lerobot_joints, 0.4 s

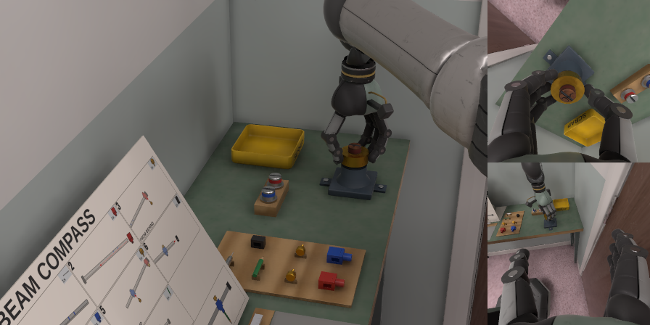R joints -5 55 44 137 -80 8 173, 463 -297 296, 65 58 -50, 68 -74 2, 126, tips 0 -75 145, 23 74 147, 0 74 147, -23 74 147. L joints 95 1 -112 49 -76 18 48, 656 55 74, 0 1 -100, 3 100 1, 50, tips 0 32 145, 23 -26 147, 0 -35 147, -23 -25 146. Torso joints 706. Base. Camera -457 796 778, 80 -37 -48, -43 -90 -2
{"right_j1.pos": -4.8, "right_j2.pos": 55.3, "right_j3.pos": 43.6, "right_j4.pos": 136.9, "right_j5.pos": -79.5, "right_j6.pos": 7.9, "right_j7.pos": 172.5, "right_grip.pos": 100, "right_thumb_x.pos": 0.0, "right_thumb_y.pos": -75.3, "right_thumb_z.pos": 145.1, "right_index_x.pos": 23.0, "right_index_y.pos": 73.6, "right_index_z.pos": 146.7, "right_middle_x.pos": 0.0, "right_middle_y.pos": 73.6, "right_middle_z.pos": 146.7, "right_ring_x.pos": -23.0, "right_ring_y.pos": 73.6, "right_ring_z.pos": 146.7, "left_j1.pos": 94.9, "left_j2.pos": 0.9, "left_j3.pos": -112.5, "left_j4.pos": 49.0, "left_j5.pos": -75.9, "left_j6.pos": 17.8, "left_j7.pos": 47.5, "left_grip.pos": 39, "left_thumb_x.pos": 0.0, "left_thumb_y.pos": 32.1, "left_thumb_z.pos": 145.3, "left_index_x.pos": 23.0, "left_index_y.pos": -25.8, "left_index_z.pos": 146.7, "left_middle_x.pos": 0.0, "left_middle_y.pos": -35.2, "left_middle_z.pos": 146.6, "left_ring_x.pos": -23.0, "left_ring_y.pos": -25.2, "left_ring_z.pos": 146.3, "t1.pos": 705.6, "forward.pos": 0.0, "left.pos": 0.0, "turn_left.pos": 0.0}

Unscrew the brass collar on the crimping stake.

{"right_j1.pos": -4.6, "right_j2.pos": 55.6, "right_j3.pos": 43.6, "right_j4.pos": 136.9, "right_j5.pos": -79.5, "right_j6.pos": 8.0, "right_j7.pos": 172.8, "right_grip.pos": 100, "right_thumb_x.pos": 0.0, "right_thumb_y.pos": -75.3, "right_thumb_z.pos": 145.1, "right_index_x.pos": 23.0, "right_index_y.pos": 73.6, "right_index_z.pos": 146.7, "right_middle_x.pos": 0.0, "right_middle_y.pos": 73.6, "right_middle_z.pos": 146.7, "right_ring_x.pos": -23.0, "right_ring_y.pos": 73.6, "right_ring_z.pos": 146.7, "left_j1.pos": 95.0, "left_j2.pos": 1.4, "left_j3.pos": -111.8, "left_j4.pos": 50.3, "left_j5.pos": -76.1, "left_j6.pos": 17.2, "left_j7.pos": 99.3, "left_grip.pos": 38, "left_thumb_x.pos": 0.0, "left_thumb_y.pos": 31.3, "left_thumb_z.pos": 144.3, "left_index_x.pos": 23.0, "left_index_y.pos": -27.7, "left_index_z.pos": 146.5, "left_middle_x.pos": 0.0, "left_middle_y.pos": -37.1, "left_middle_z.pos": 146.6, "left_ring_x.pos": -23.0, "left_ring_y.pos": -26.2, "left_ring_z.pos": 146.3, "t1.pos": 704.3, "forward.pos": -0.1, "left.pos": -0.1, "turn_left.pos": 0.0}
